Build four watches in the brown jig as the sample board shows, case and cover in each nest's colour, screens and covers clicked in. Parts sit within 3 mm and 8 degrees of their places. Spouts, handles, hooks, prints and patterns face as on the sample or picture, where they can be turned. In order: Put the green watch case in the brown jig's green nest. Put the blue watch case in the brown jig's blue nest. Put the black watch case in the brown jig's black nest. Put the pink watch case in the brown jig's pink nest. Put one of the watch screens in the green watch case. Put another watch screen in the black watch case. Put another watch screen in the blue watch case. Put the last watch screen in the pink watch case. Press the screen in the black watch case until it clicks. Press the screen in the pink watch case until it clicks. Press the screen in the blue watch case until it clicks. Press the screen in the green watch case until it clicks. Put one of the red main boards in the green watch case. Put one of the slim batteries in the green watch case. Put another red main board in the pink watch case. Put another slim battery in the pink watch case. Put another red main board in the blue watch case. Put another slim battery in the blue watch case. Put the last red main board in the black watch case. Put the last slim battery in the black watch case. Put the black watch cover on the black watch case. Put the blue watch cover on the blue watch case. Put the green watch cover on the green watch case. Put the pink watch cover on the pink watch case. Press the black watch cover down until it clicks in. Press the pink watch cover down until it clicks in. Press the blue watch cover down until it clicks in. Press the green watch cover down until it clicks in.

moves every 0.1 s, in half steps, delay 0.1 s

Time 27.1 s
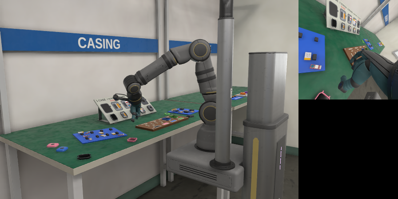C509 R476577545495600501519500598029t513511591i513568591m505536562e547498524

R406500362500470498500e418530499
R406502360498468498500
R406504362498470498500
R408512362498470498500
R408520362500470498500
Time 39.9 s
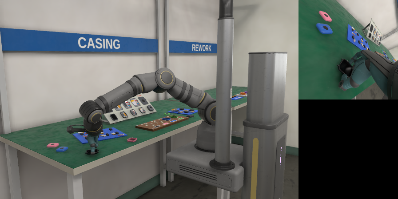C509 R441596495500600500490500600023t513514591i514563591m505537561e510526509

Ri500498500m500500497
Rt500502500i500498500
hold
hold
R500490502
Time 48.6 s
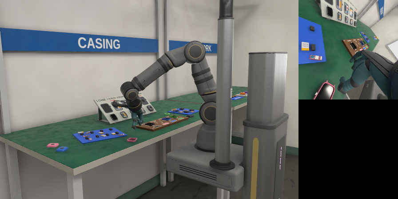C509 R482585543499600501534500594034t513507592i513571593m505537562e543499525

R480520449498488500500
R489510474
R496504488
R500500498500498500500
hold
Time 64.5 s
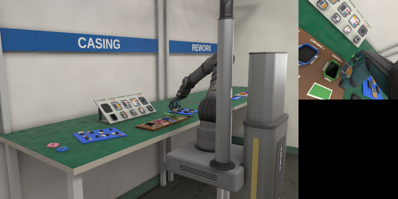C509 R535587636501600501431500572021t513515591i514562591m505537557e586508555

R487508473498474502500
hold
R498500496
hold
hold
hold
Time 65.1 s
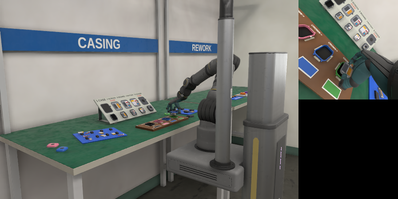C509 R533588632500600500423500564021t513515591i514562591m505537557e590510555

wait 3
R498506502494500504500
R498512502490500508500
R498516502488500508500
R498514502492500506500
R498510500
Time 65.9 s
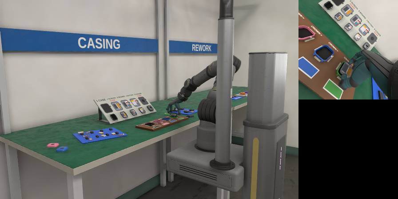C509 R533590632497600495423501564021t513515591i514562591m505537557e591512557

R498508500
R498504500
hold
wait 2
Rt500501499i500499500
Rt501500500i500499500
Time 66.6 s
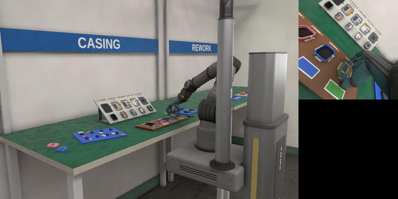C509 R533591632496600494423501564021t513515591i514562591m505537557e592513558

Rt500499500i500501500
Rt500498500i500502500
Rt499497500i500503500
Rt499495500i499506500m500500502
Rt498496500m500500503
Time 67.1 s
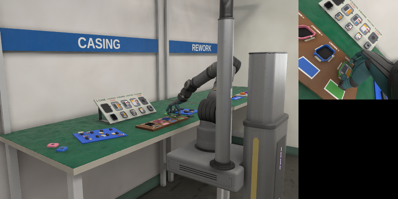C509 R533591632496600494423501564024t514513591i514563591m505537557e592513558

Rt499498500m500500504
Rt500499500
Rt501500500m500500502
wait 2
R500494500i500499500
R500488502500502500500t500502500i500497499m500500499
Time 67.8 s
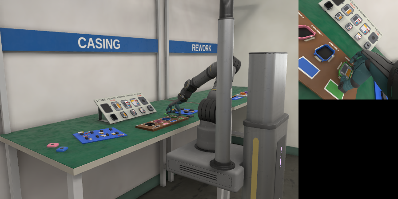C509 R533591632496600494423501564030t513510591i513568591m505536562e592513558

R500476512502506498500t500499500i500499500m500500501
R501466526504514496500t500502500i500498500m500500499
R504462554510526490500i500501500m500500501
R507460582515540485500
R511468618523558481500i500501500
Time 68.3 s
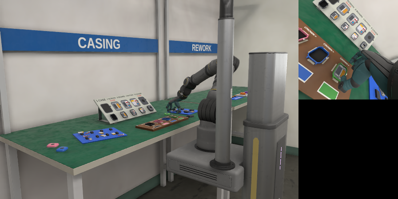C509 R533586637499600497429501571027t513511591i513566591m505536562e586510557

R514478644531572479500
R514494662539580478500
R515504666545582480500e348542562
R512510652545572484500e358562562
R509512630542560488500
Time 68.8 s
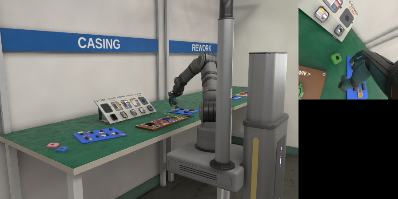C509 R537584667515598515472490596027t513512591i513567591m505536563e559514567

R506510594534544491500
R503510564524530495500
R501506534
R501504516
R500502506504502498500
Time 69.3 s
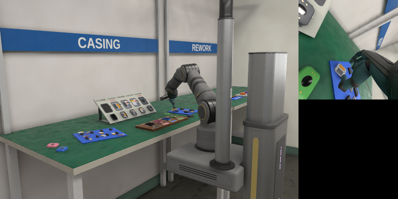C509 R538586683524593527496473596027t513512591i513567591m505536563e547523573

hold
hold
hold
hold
hold
hold
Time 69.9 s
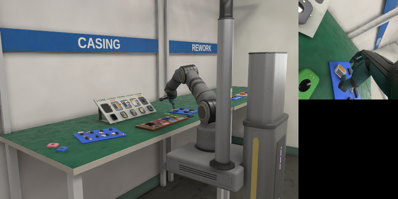C509 R538586684525592529497471596027t513512591i513567591m505536563e546524573

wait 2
R504508502t500502500
R508518504500498502500t500503499i500497499m500500498
R510526506502498502500t500502499i500498500m500501500
R510528506i500499500m500500499
R506524506502498500500t500501500i500498500m500500499
R506518506t500499500i500499500m500500501
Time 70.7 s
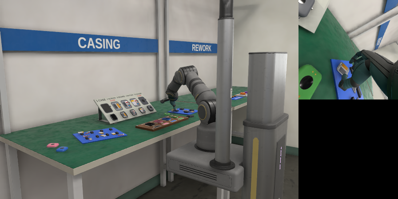C509 R539590685524592530496470595024t513514590i513565591m505537562e546525574

R504510504t500501500i500498500m500500499
Rm500500501
Ri500498500
Ri500498500m500500498
Ri500500501m500500501
Ri500501500m500500501
Rt501504500i500495500
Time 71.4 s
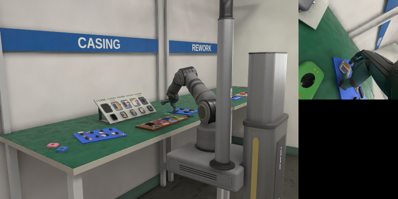C509 R540592685524592530496470595021t513516590i514563591m505537562e545527575

hold
Rt501504500
Rt501503500i501495500
Ri501495500
Rt500502500
Rt500503500i500495500
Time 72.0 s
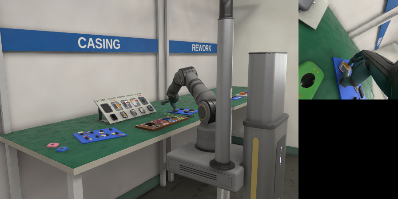C509 R540592685524592530496470595013t514521590i515556591m505537563e545527575

Rt500503500i500495500
Rt500504500
Rt500504500i500495500
Rt500504500i500495500
Rt500503500
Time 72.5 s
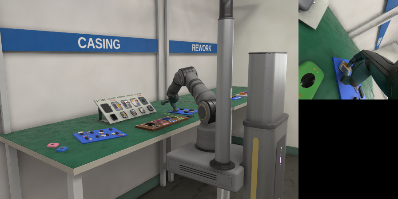C509 R540592685524592530496470595004t514526590i515549592m505537563e545527575

Rt500503500i500495500
Rt500503500i500496500
Rt500504500
Rt500504500i500498499
Rt500505500
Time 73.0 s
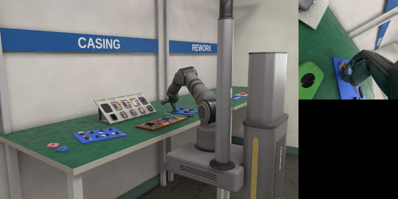C509 R540592685524592530496470595000t514530590i516543592m505537563e545527575

Rt500504500
Rt500505500
Rt500501499
Rt501501498i501497498m500500498
Rt501501498m500500497
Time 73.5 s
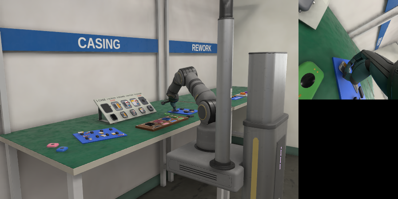C509 R540592685524592530496470595000t514534591i516544592m505537563e545527575

Rm500500498
R498492498t500498500i499503500
R496484494t499489502i498513501m500500501
R494476492t499484501i498520500m500500502
R492472492t499484500i498518500
